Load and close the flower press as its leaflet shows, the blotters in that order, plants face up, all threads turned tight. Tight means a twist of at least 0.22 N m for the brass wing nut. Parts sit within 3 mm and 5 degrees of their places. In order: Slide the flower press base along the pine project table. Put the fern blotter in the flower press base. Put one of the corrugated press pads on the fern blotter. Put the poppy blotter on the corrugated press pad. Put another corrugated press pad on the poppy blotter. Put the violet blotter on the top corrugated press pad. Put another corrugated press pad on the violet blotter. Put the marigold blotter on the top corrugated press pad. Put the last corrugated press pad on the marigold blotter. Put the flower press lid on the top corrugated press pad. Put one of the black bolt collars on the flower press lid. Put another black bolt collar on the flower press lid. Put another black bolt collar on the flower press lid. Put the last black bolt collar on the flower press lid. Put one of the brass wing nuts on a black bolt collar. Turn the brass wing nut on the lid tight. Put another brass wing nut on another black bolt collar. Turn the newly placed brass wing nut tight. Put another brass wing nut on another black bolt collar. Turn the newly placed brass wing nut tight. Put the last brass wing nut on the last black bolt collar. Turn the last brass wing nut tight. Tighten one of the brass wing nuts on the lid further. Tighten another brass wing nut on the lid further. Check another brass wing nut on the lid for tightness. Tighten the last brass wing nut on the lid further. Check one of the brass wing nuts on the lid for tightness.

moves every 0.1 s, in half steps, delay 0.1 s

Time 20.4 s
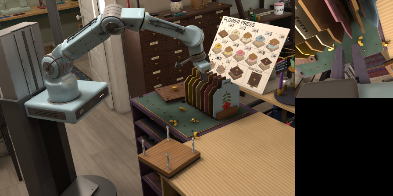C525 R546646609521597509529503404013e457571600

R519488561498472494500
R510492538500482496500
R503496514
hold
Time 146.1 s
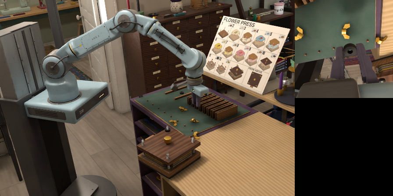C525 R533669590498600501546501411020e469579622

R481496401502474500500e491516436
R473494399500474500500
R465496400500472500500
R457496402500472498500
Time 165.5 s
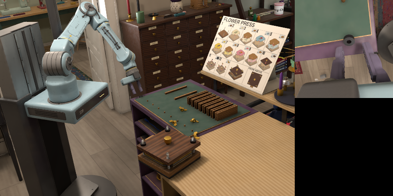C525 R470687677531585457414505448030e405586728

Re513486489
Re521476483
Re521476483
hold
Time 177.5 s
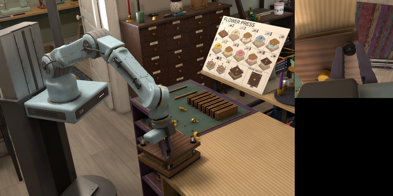C525 R501670506516597484427500431019e443585568

R504504498
R504504498
R504504496
hold
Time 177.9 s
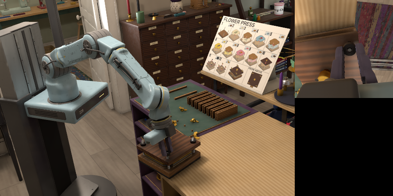C525 R501671506516597484427500431019e443586568

R504504496
R504504496
R502506498
R502506500
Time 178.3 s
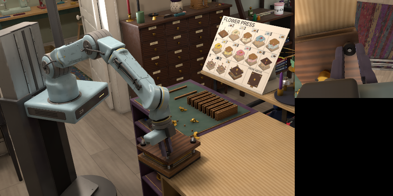C525 R501671506516597484427500431019e443586568

R502506500500502498500
hold
R502504498
R502506498
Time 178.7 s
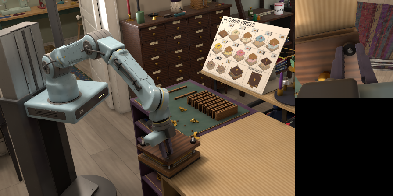C525 R501672506517597483427501432019e443586568

R502508498
R500506498
R500506498
R502504498
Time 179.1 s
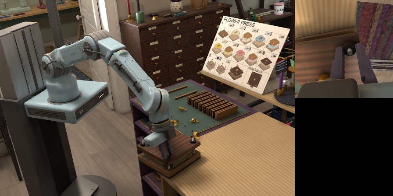C525 R501673506517597483427501432019e443587567

R502504498
R502506498498498500500
R502508498
R502506498
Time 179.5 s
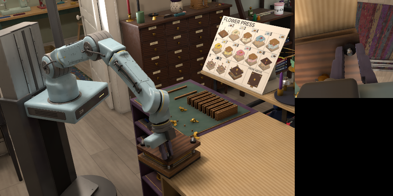C525 R501674506516597483427500432019e443587567

R502506498
R502506498
R500506500
R500508498
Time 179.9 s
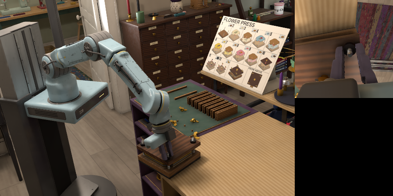C525 R501675506517597483427500432019e443588567

R502510498500500500500
hold
R500512500500500500500
hold
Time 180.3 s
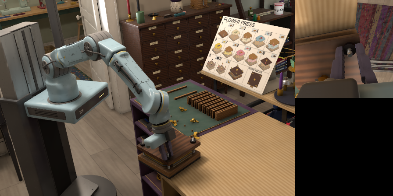C525 R501675506517597482427500432019e443587567

R500512500500500500500
hold
R500512500500500500500
R500502500
hold
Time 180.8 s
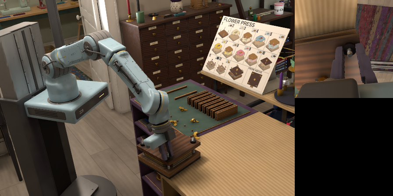C525 R501675505518597481427500432019e443587568

hold
hold
hold
R500502500500500500511
hold
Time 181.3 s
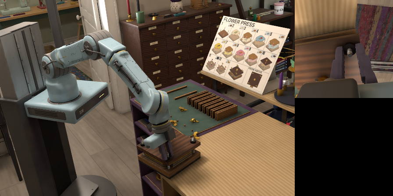C525 R501675505518597481427500432019e443587568

hold
hold
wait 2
R502488500500500500522
R504474502
